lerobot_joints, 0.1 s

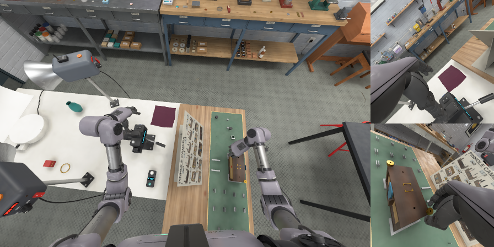R joints -1 23 95 57 -109 -113, 314 -328 115, 1 0 -100, -52 86 0, 24, tips 15 27 124, 22 66 125, 5 67 125, -11 40 66, -27 38 59. L joints 8 10 122 21 -94 -10, 481 270 320, 0 0 -100, -94 34 0, 96, tips 15 12 123, 26 -105 124, 5 -106 125, -16 -106 122, -40 -102 103. Torso joints 732. Base. Head -3 69. Camera 216 -3 939, 36 -2 -93, -5 -100 0
{"right_j1.pos": -1.1, "right_j2.pos": 22.9, "right_j3.pos": 94.5, "right_j4.pos": 56.9, "right_j5.pos": -109.0, "right_j6.pos": -112.8, "right_grip.pos": 25, "right_thumb_x.pos": 15.2, "right_thumb_y.pos": 27.5, "right_thumb_z.pos": 124.5, "right_index_x.pos": 22.2, "right_index_y.pos": 66.4, "right_index_z.pos": 125.3, "right_middle_x.pos": 5.0, "right_middle_y.pos": 66.5, "right_middle_z.pos": 125.3, "right_ring_x.pos": -11.3, "right_ring_y.pos": 39.8, "right_ring_z.pos": 65.6, "right_little_x.pos": -27.1, "right_little_y.pos": 37.8, "right_little_z.pos": 59.5, "left_j1.pos": 8.5, "left_j2.pos": 10.0, "left_j3.pos": 122.3, "left_j4.pos": 20.7, "left_j5.pos": -93.7, "left_j6.pos": -10.1, "left_grip.pos": 100, "left_thumb_x.pos": 15.0, "left_thumb_y.pos": 12.0, "left_thumb_z.pos": 123.1, "left_index_x.pos": 25.9, "left_index_y.pos": -105.4, "left_index_z.pos": 124.4, "left_middle_x.pos": 5.0, "left_middle_y.pos": -106.2, "left_middle_z.pos": 125.3, "left_ring_x.pos": -16.1, "left_ring_y.pos": -106.3, "left_ring_z.pos": 121.7, "left_little_x.pos": -39.7, "left_little_y.pos": -102.0, "left_little_z.pos": 103.2, "t1.pos": 732.2, "forward.pos": 0.0, "left.pos": 0.0, "turn_left.pos": 0.0, "pan.pos": -2.8, "tilt.pos": 68.7}

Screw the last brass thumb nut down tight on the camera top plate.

{"right_j1.pos": -0.9, "right_j2.pos": 22.8, "right_j3.pos": 94.3, "right_j4.pos": 56.6, "right_j5.pos": -109.5, "right_j6.pos": -112.5, "right_grip.pos": 25, "right_thumb_x.pos": 15.3, "right_thumb_y.pos": 26.7, "right_thumb_z.pos": 124.1, "right_index_x.pos": 22.0, "right_index_y.pos": 66.8, "right_index_z.pos": 125.4, "right_middle_x.pos": 5.0, "right_middle_y.pos": 66.5, "right_middle_z.pos": 125.4, "right_ring_x.pos": -11.4, "right_ring_y.pos": 39.9, "right_ring_z.pos": 65.5, "right_little_x.pos": -27.1, "right_little_y.pos": 37.8, "right_little_z.pos": 59.5, "left_j1.pos": 8.5, "left_j2.pos": 10.0, "left_j3.pos": 122.3, "left_j4.pos": 20.8, "left_j5.pos": -93.7, "left_j6.pos": -10.0, "left_grip.pos": 100, "left_thumb_x.pos": 15.0, "left_thumb_y.pos": 11.9, "left_thumb_z.pos": 123.1, "left_index_x.pos": 25.9, "left_index_y.pos": -105.4, "left_index_z.pos": 124.4, "left_middle_x.pos": 5.0, "left_middle_y.pos": -106.2, "left_middle_z.pos": 125.3, "left_ring_x.pos": -16.1, "left_ring_y.pos": -106.3, "left_ring_z.pos": 121.7, "left_little_x.pos": -39.7, "left_little_y.pos": -102.0, "left_little_z.pos": 103.2, "t1.pos": 732.2, "forward.pos": -0.2, "left.pos": -0.1, "turn_left.pos": 0.0, "pan.pos": -2.9, "tilt.pos": 68.7}
